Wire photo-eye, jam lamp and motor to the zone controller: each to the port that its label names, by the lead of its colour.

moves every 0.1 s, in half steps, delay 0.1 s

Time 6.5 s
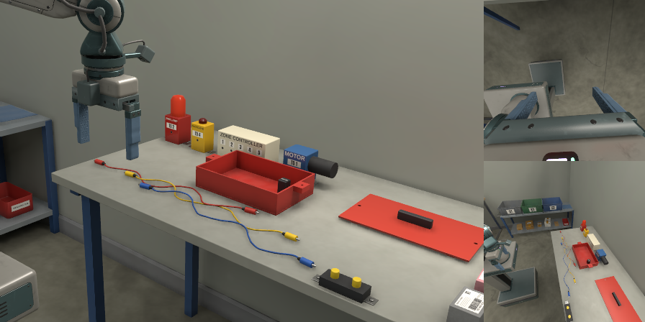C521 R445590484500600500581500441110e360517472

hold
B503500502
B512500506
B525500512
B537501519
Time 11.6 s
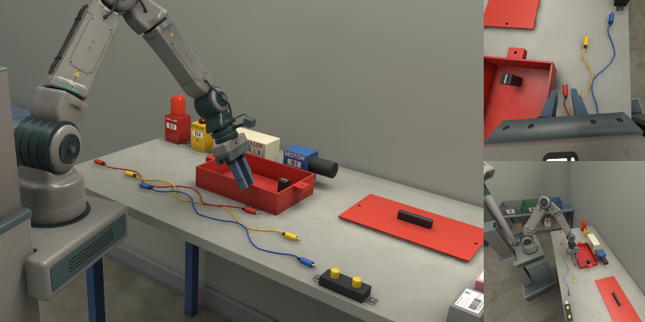C521 R511652594543587478454500411027e428535597

R511546494507502513500
R507550496506502508500
R503546497
R499542501
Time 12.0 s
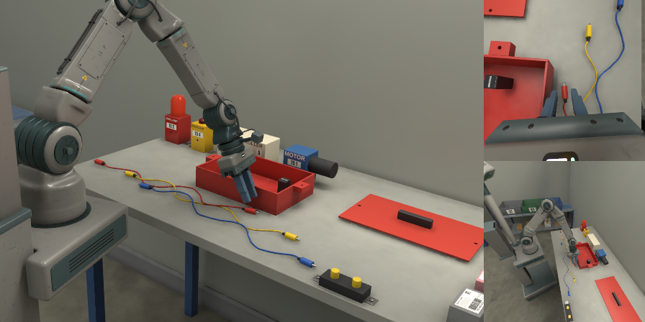C521 R513662592537591480453500412027e437539596

R500536500
R500522500
R500512500
R500506500
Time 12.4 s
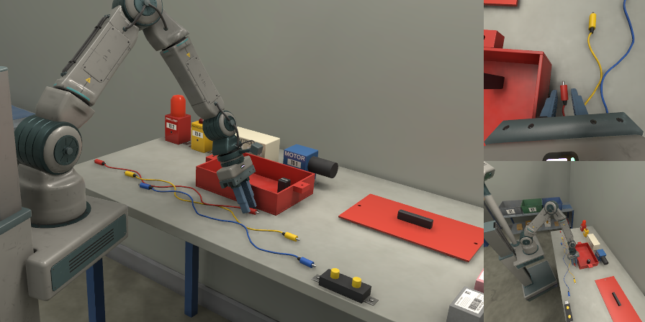C521 R513668593537591480453500412027e440543600

hold
hold
R500500500499500501500
hold
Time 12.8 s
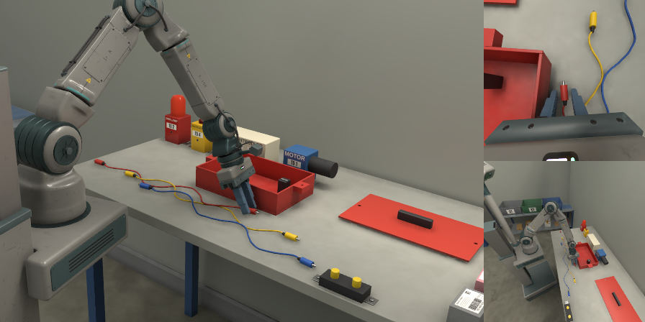C521 R513669592537591480453500412027e441544600

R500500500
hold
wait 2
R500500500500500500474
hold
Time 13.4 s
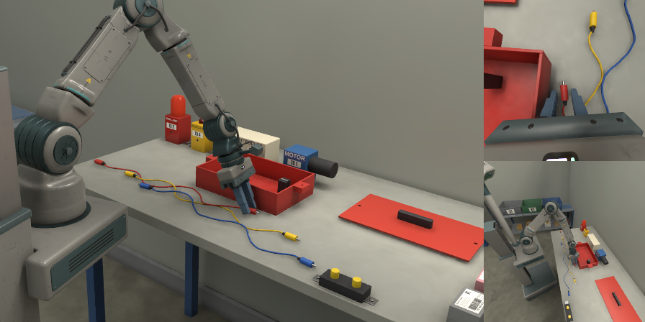C521 R513669592537591480453500412027e441544600

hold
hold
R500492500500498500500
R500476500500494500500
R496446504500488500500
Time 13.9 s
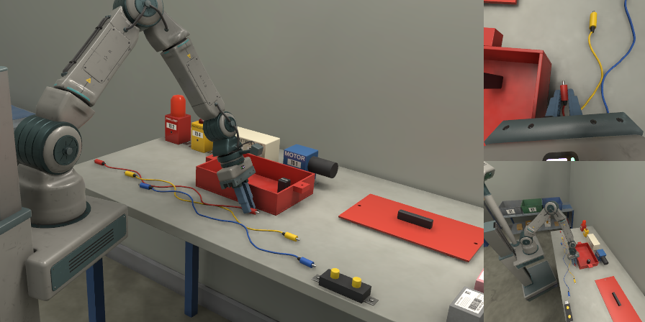C521 R513668593537591480454500411014e441544600

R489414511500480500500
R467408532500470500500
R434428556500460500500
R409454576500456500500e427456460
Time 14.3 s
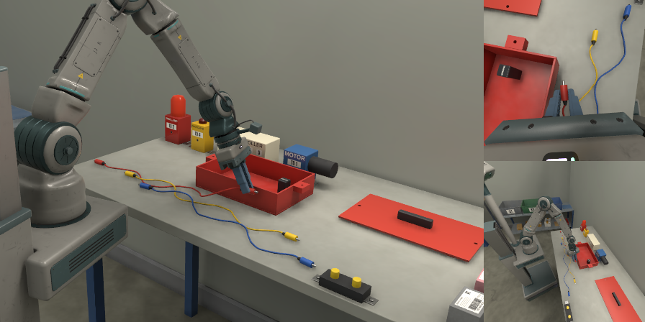C521 R510653595539591486467500406015e432533590

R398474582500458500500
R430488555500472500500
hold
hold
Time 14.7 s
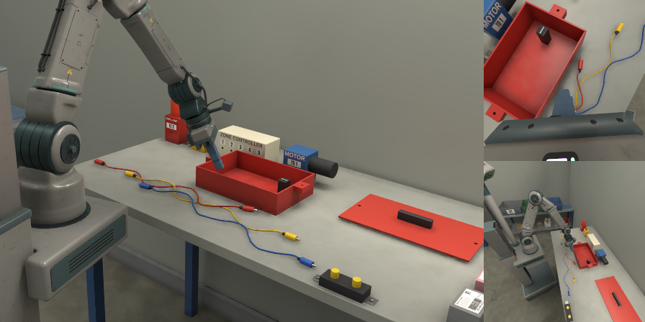C521 R492646610542591498495500400000e419526584

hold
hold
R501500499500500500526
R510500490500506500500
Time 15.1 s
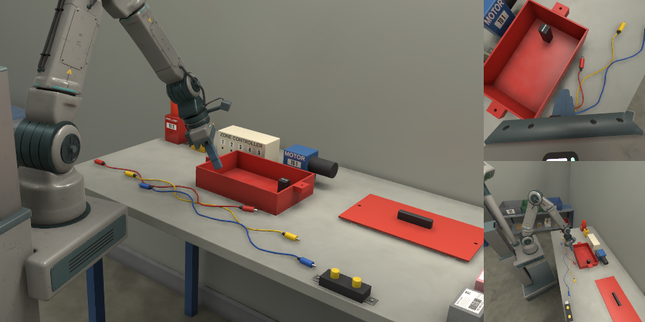C521 R492646610542591498495500400000e419526584

R522498477500514500500
R546500455500522500500
R564504437500526500500
R567516440500524500500
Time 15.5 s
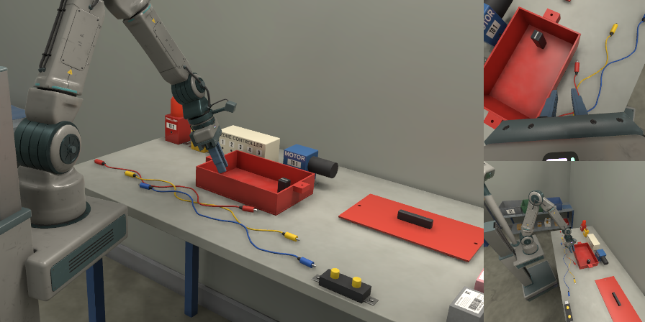C521 R497646606542591494486500401026e421526584

R559526454500518500500
R538524475
R520516488500504500500
R508506497
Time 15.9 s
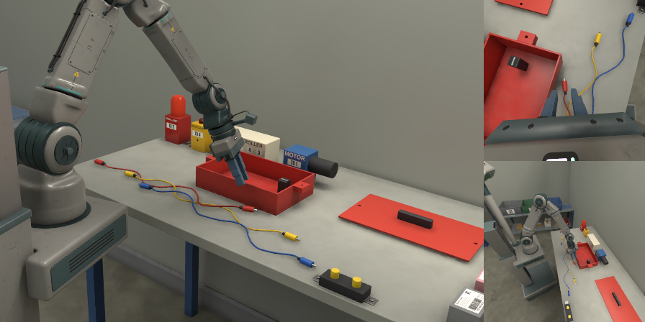C521 R509651595540591489473500404026e431530586

R504504501
hold
hold
hold
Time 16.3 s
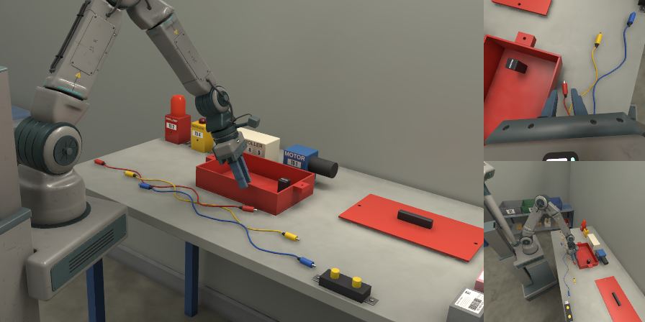C521 R510652595540591488473500404026e432531587

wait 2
R501508499
R504518499
R508536497
R511546497
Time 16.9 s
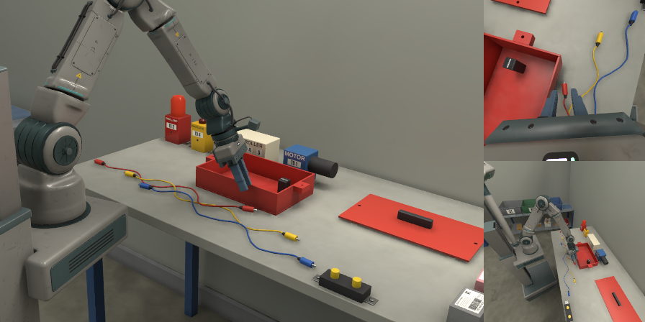C521 R510654595540591488473500404026e433532588

R507550498
R501546499
R499542499
R500536500
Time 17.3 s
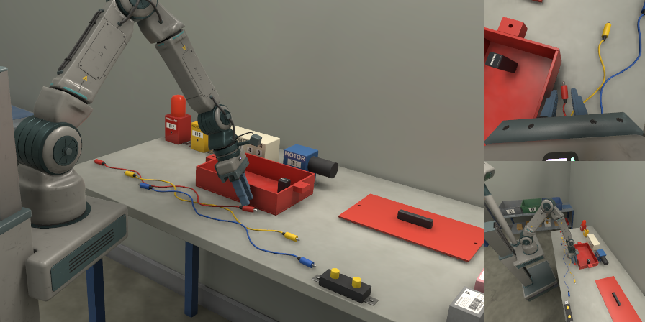C521 R512664595540591488473500404026e438538594

R500524500
R500512500
R499504499
R500504500
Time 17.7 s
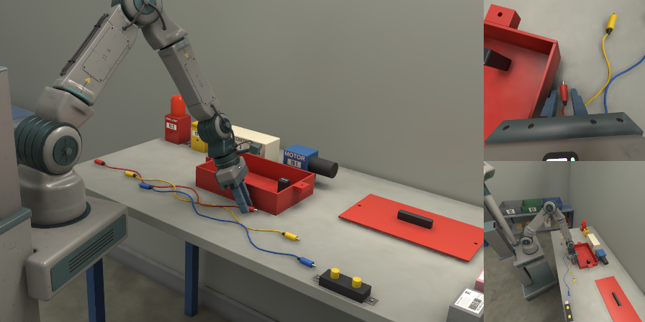C521 R512669595540591488473500404026e441542598

hold
hold
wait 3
R500500500500500500474
hold
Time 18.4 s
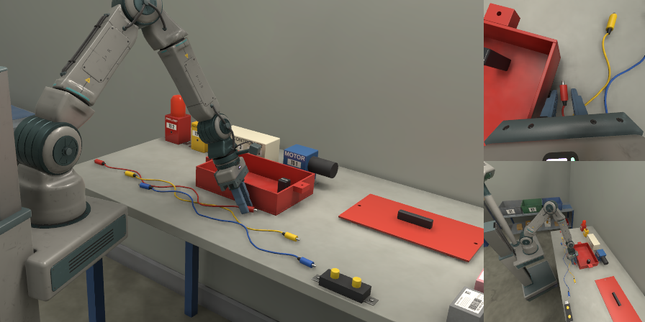C521 R512669595540591488473500404026e441542598

hold
hold
R499494499
R496480496500498500500
R487456496500492500500
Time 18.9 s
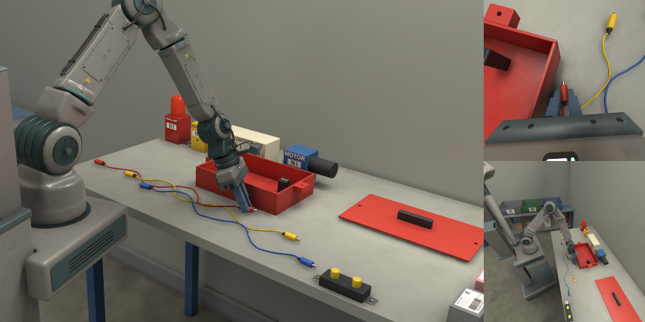C521 R512669595540591488473500404014e440542598

R475428498500484500500
R452422518500476500500
R427438546500470500500
R411458572500466500500
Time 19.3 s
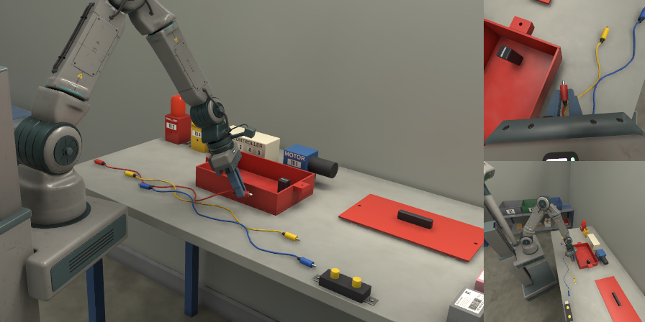C521 R506656595541591493483500401014e432532588

R407470582500466500500
R405476584499466501500e440478481
R404478582499466501500
R408476586501464501500
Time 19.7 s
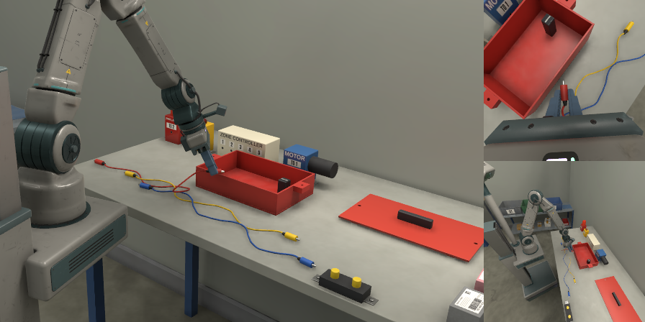C521 R486649611542591503508500400014e416525584

R411474592501462501500
R430472602500458500500
R458468612500452500500
R498468615501452501500
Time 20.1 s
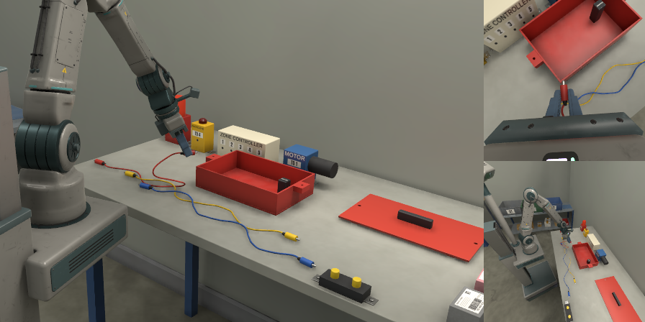C521 R468643631539591514536499407014e409523580

R540472608501454501500
R565488597501460501500
R575508586501466501500
R569530572503472500500
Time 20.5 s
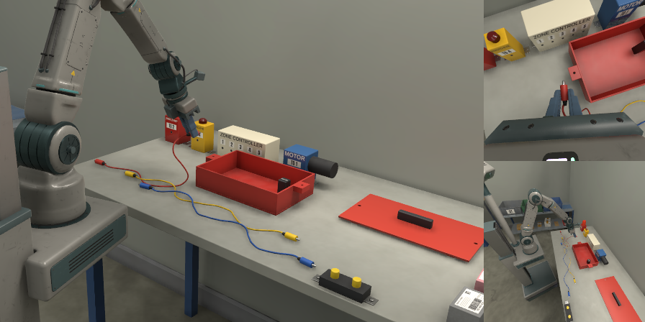C521 R473638654532591526564499424014e420526584

R558548558503478500500
R545560546503486500500
R535568536500490500500
R527566526500492500500
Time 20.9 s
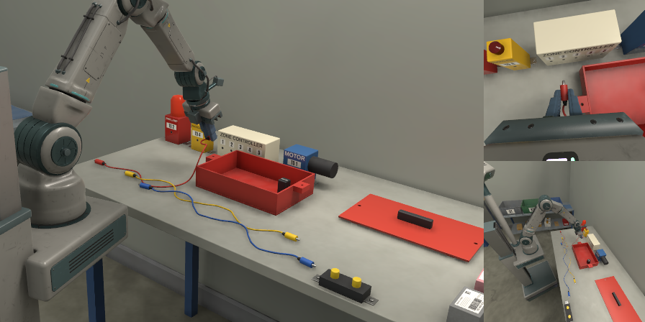C521 R485647667527591532576500435014e435536592

R520560519
R513546513501498499500
R507528510
R504514504
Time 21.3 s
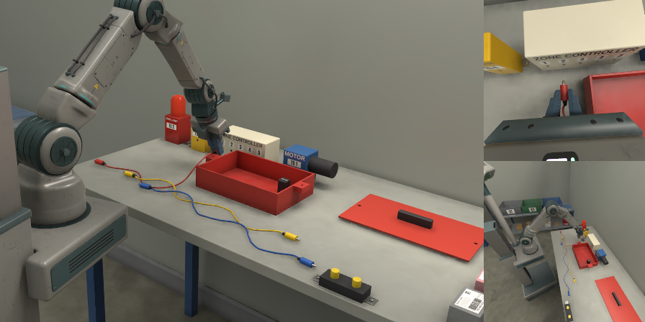C521 R490659672525591533579500439014e442545600

R501506501
R501502501
hold
hold
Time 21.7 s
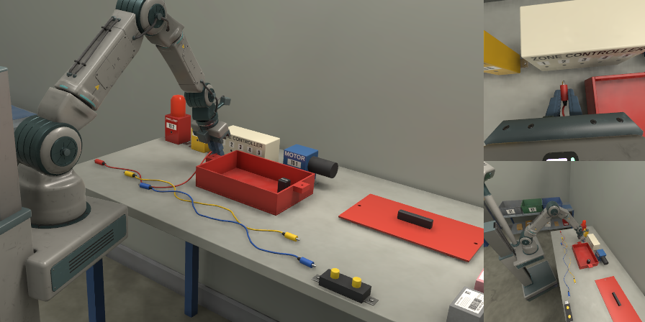C521 R490661673526591533579500439014e443546601

hold
R500500500
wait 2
R513500510
R524498518
R524500521
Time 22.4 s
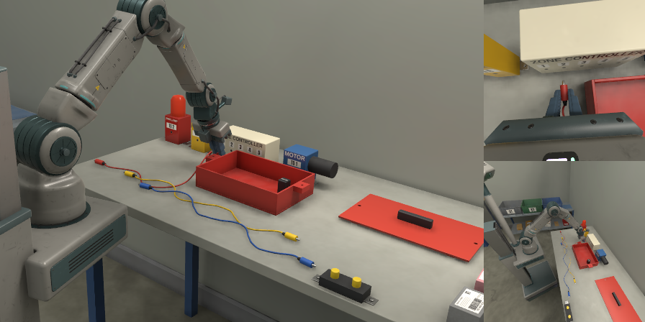C521 R492661674526591533579500439014e443547601

R517500517503502500500
R513498515
R510498513
R509500511
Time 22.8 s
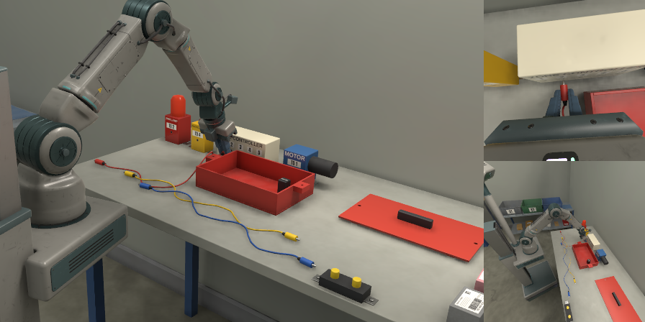C521 R496661678526590534578500438014e446550602

R509500511
R512500514
R513500515
R513500515
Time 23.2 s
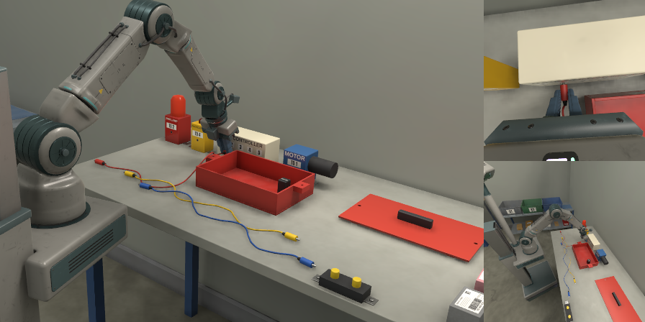C521 R497661680526591533579500438013e447551603

R512500514
hold
R510498513503500497500
hold
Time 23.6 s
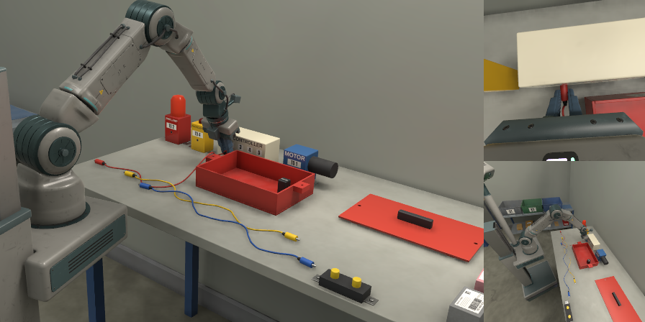C521 R497661680525591532579500438013e448552604

hold
R506498506
R501498501
R500498497
R499498496
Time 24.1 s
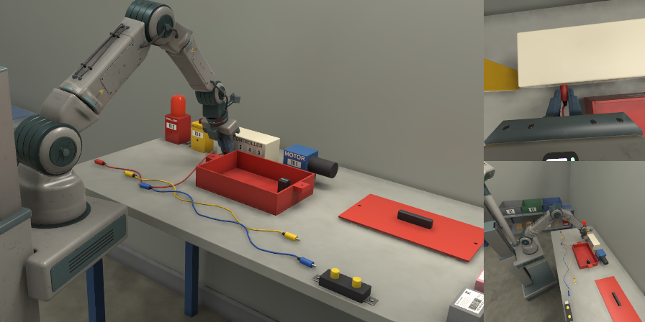C521 R497661680526591533579500438013e447552604

hold
hold
R500498500
hold
hold
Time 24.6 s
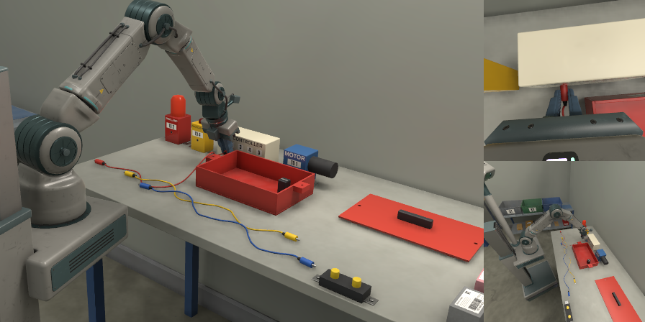C521 R497661680526591534579500438013e447552604

hold
R499500499500500500518
hold
hold
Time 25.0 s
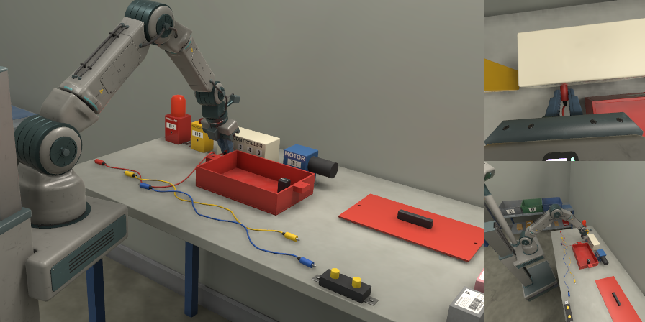C521 R497661680526591533579500438030e447552604

hold
R499494496500498500500
R493482490500494500500
R481466482500488500500
R461446474500476500500
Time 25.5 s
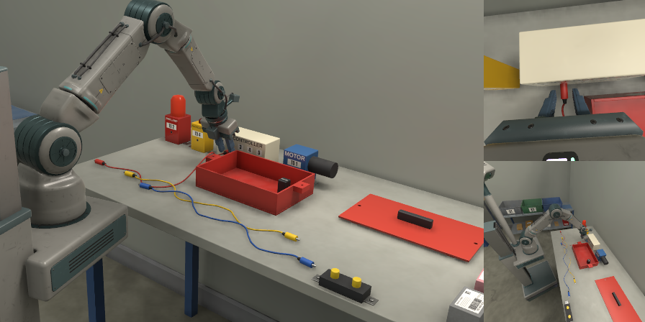C521 R497660679526591534580500440031e447550602

R436442469501464499500
R405460472503452500500
R381484479503442500500
R371500484503438500500
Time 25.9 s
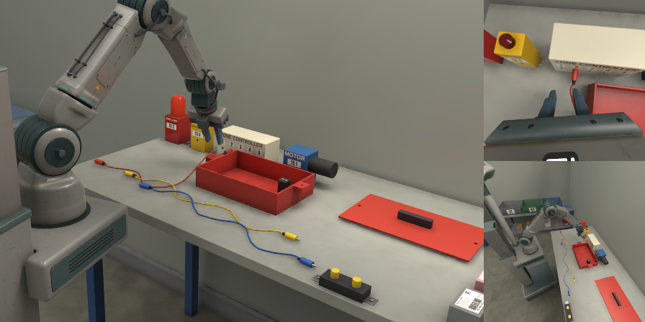C521 R483650673517590540592500461031e446540589

R370504485504438499500
R367508485504440501500
R367508485504440501500
R368506484504440501500
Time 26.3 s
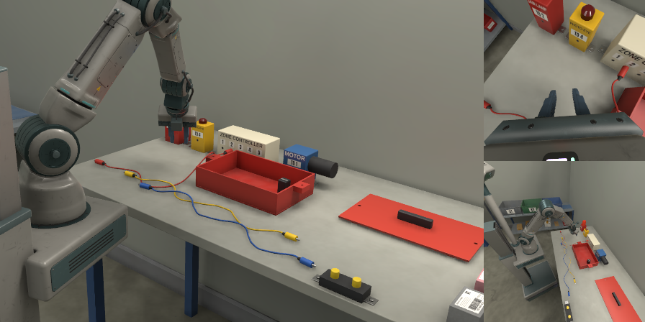C521 R456650670498589545600500505031e449537581

R367506482504438501500
R368508481503438503500
R370508482503440503500
R374510484503442503500
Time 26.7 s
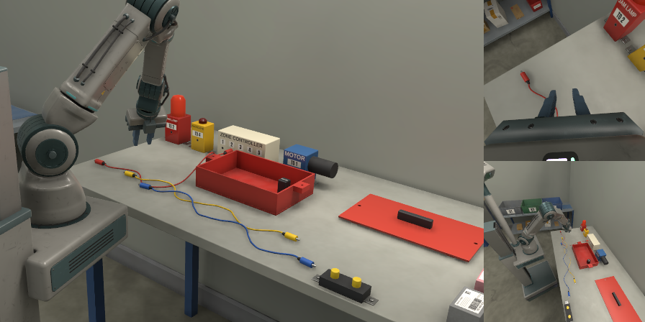C521 R428652666478588542588499548031e453540579

R385516486503446503500
R408524494500456503500
R436528502500468503500
R465522505501482501500
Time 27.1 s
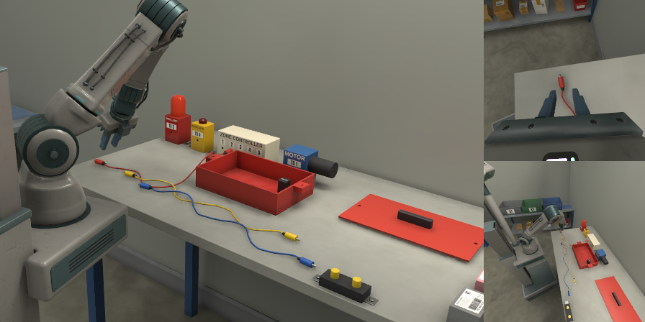C521 R404656663462587531563500577031e457546587

R486512503501492501500
R496506501500496500500
R497504503
hold
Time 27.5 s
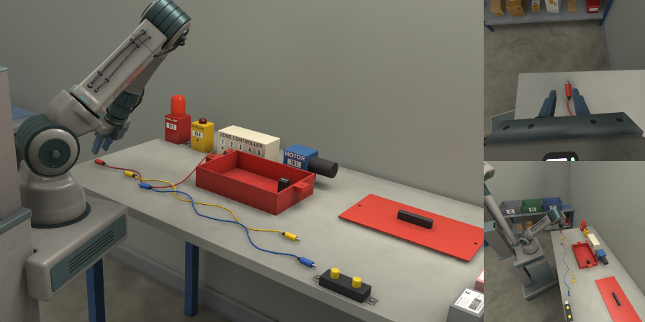C521 R399659664459587528556500583031e458551591

hold
hold
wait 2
R500506503
R500516508
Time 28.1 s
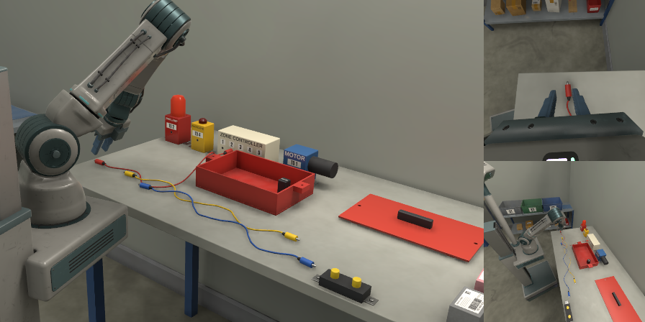C521 R399659664459587528556500583031e458551592

R500530511
R500538511
R500538508
R500534503
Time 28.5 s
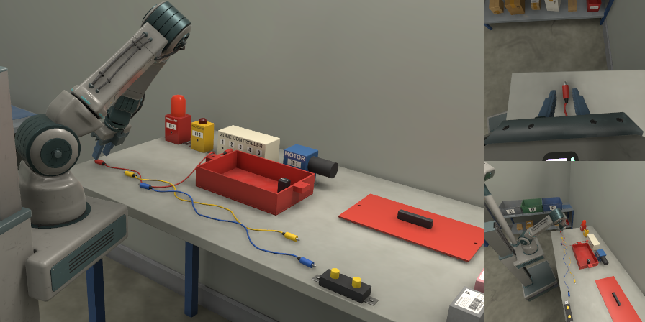C521 R399665666459587528556500583031e458554596

R500522500
R501512499
R500506500
hold
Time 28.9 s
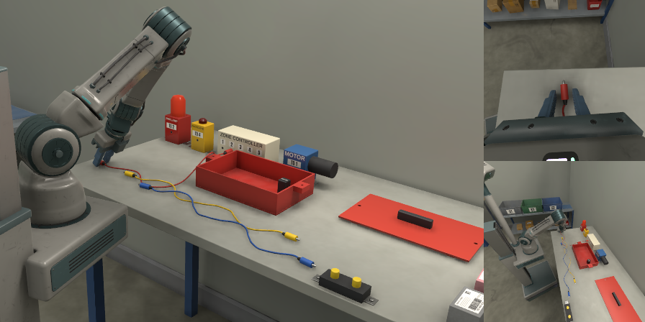C521 R399670667459587528556500583031e458557599

hold
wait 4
R500502500500500500469
hold
hold
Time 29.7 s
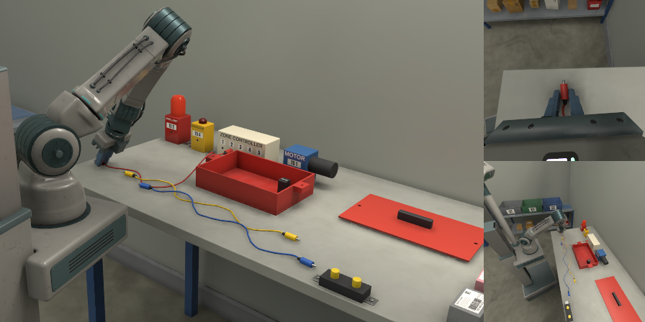C521 R399670667459587528556500583014e458557599

hold
R499494501500504500500
R499478501500508500500
R506454508500520500500
R517432520500538500500
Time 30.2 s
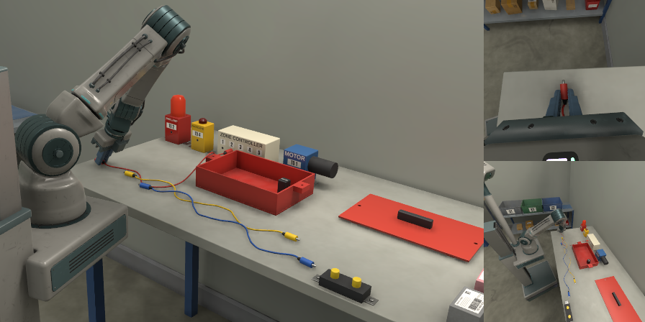C521 R399668667459587529558500581013e457555598

R529434536497552500500
R540458553497562500500
R553482566500566500500
R558494570500566500500
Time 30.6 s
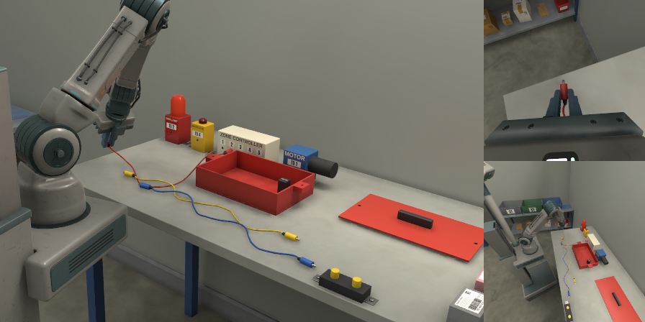C521 R405656674472587540583501556013e444542594

R561496570499566499500
R561498570499568499500
R559498568500568497500
R560498567500568497500
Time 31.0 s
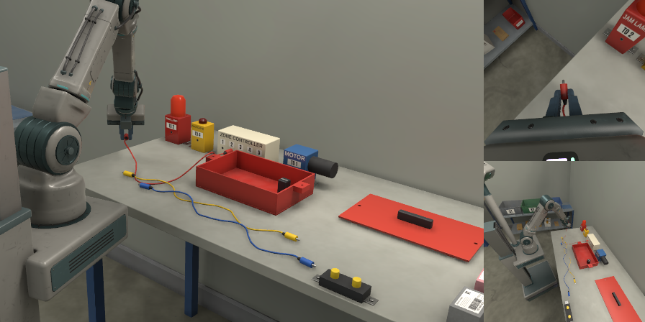C521 R418655689494587549599501511013e424538603

R563502567500568497500
R565508568499568499500
R560518564499560499500
R553530557500548497500
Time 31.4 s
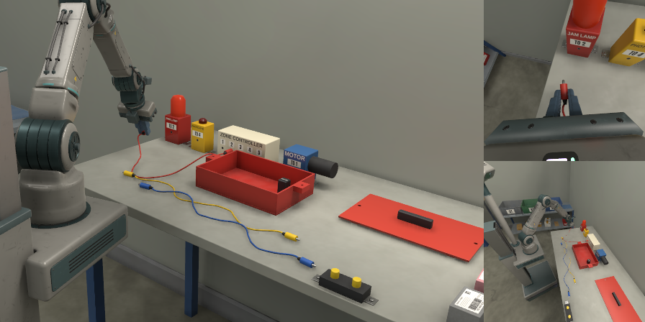C521 R431654704518587546592501462013e403545614

R540532542500532497500e475562548
R523526525499518499500e493540530
R513516510
R506510503500502500500
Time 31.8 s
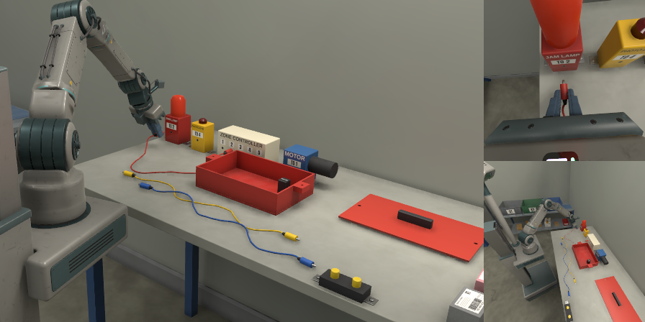C521 R439660713530587539579500439013e397557624

hold
hold
R500500500
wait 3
R510498510
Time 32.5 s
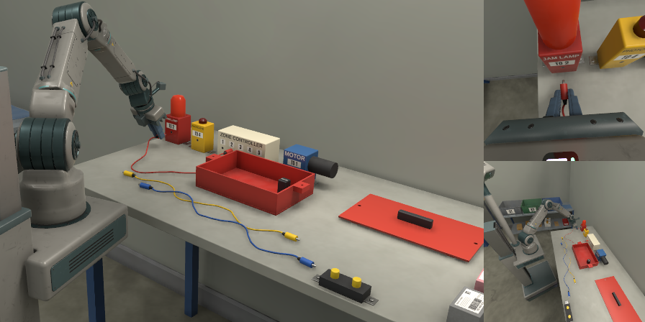C521 R440661714530587539579500438013e397558625

R519498521501500499500
R520500522
R516500518
R512498514
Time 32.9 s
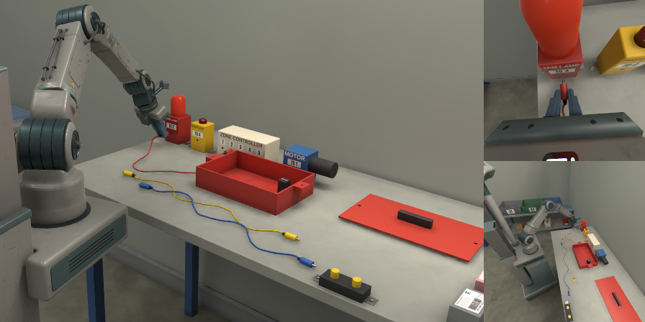C521 R442661717531587539579500438013e399560627

R510500513
R510500513
R512500514
R514500517
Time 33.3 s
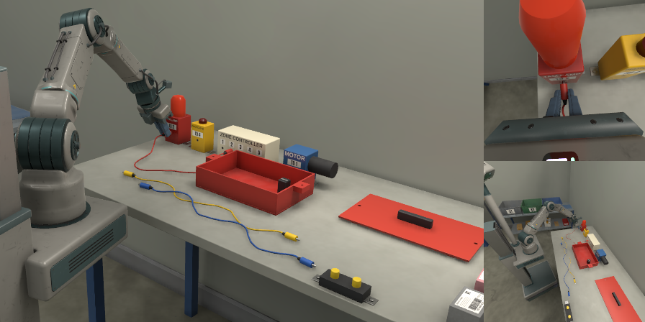C521 R444661719531587539579500438013e401562628

R514498520
R516498521
R516498518504500499500
hold
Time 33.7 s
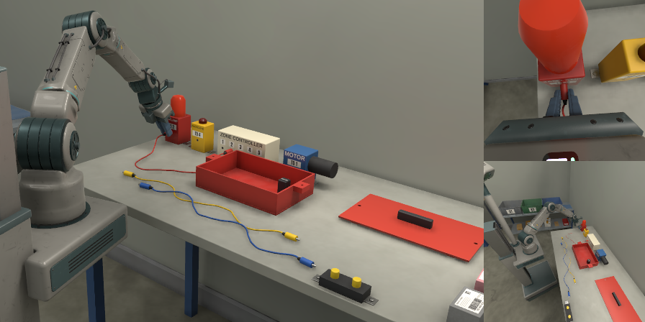C521 R445661721530588538579499438013e402564629

R514500517
hold
R514500517
R513500515
R509500508
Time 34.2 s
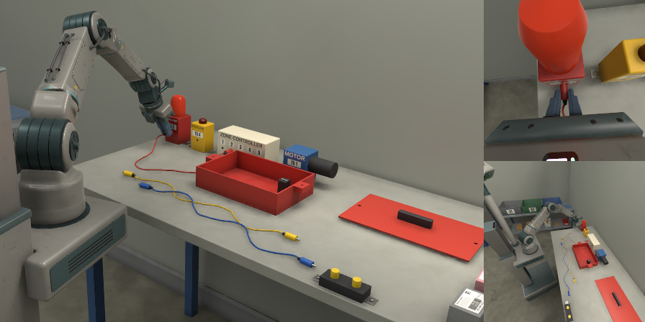C521 R445660721530588537579500438013e403564629

R503500503
R500500497
R499500496
hold
